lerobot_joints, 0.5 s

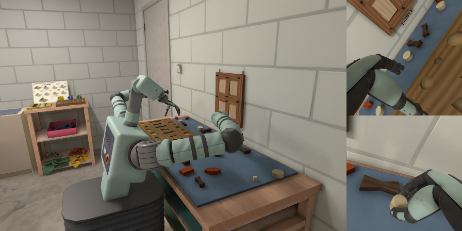R joints 106 52 -75 97 86 -90 132, 643 -69 93, 15 32 -93, 90 -43 0, 21, tips 13 22 104, 18 55 105, 4 55 104. L joints 95 116 -74 103 131 -67 13, 498 459 145, -1 -1 -100, -97 25 0, 81, tips 13 10 103, 18 -89 104, 3 -90 105. Torso joints 142. Base. Camera -109 -978 568, 38 89 -27, 92 -40 -3
{"right_j1.pos": 106.1, "right_j2.pos": 51.8, "right_j3.pos": -75.4, "right_j4.pos": 97.0, "right_j5.pos": 86.0, "right_j6.pos": -89.8, "right_j7.pos": 132.5, "right_grip.pos": 26, "right_thumb_x.pos": 12.7, "right_thumb_y.pos": 21.7, "right_thumb_z.pos": 104.3, "right_index_x.pos": 17.9, "right_index_y.pos": 55.3, "right_index_z.pos": 105.3, "right_middle_x.pos": 3.9, "right_middle_y.pos": 55.2, "right_middle_z.pos": 104.5, "left_j1.pos": 95.5, "left_j2.pos": 115.9, "left_j3.pos": -73.9, "left_j4.pos": 102.7, "left_j5.pos": 131.1, "left_j6.pos": -66.9, "left_j7.pos": 13.1, "left_grip.pos": 100, "left_thumb_x.pos": 12.7, "left_thumb_y.pos": 10.4, "left_thumb_z.pos": 103.3, "left_index_x.pos": 17.8, "left_index_y.pos": -89.1, "left_index_z.pos": 104.3, "left_middle_x.pos": 3.4, "left_middle_y.pos": -89.5, "left_middle_z.pos": 105.2, "t1.pos": 142.3, "forward.pos": 0.0, "left.pos": 0.0, "turn_left.pos": 0.0}

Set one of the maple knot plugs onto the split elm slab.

{"right_j1.pos": 108.8, "right_j2.pos": 41.0, "right_j3.pos": -74.3, "right_j4.pos": 100.1, "right_j5.pos": 86.0, "right_j6.pos": -89.8, "right_j7.pos": 132.6, "right_grip.pos": 7, "right_thumb_x.pos": 14.6, "right_thumb_y.pos": 36.4, "right_thumb_z.pos": 100.4, "right_index_x.pos": 17.2, "right_index_y.pos": 45.3, "right_index_z.pos": 102.3, "right_middle_x.pos": 4.1, "right_middle_y.pos": 52.2, "right_middle_z.pos": 103.5, "left_j1.pos": 95.5, "left_j2.pos": 115.9, "left_j3.pos": -73.9, "left_j4.pos": 102.8, "left_j5.pos": 131.1, "left_j6.pos": -66.9, "left_j7.pos": 13.1, "left_grip.pos": 100, "left_thumb_x.pos": 12.7, "left_thumb_y.pos": 10.4, "left_thumb_z.pos": 103.3, "left_index_x.pos": 17.8, "left_index_y.pos": -89.1, "left_index_z.pos": 104.3, "left_middle_x.pos": 3.4, "left_middle_y.pos": -89.5, "left_middle_z.pos": 105.2, "t1.pos": 142.4, "forward.pos": 0.1, "left.pos": -0.1, "turn_left.pos": 0.0}
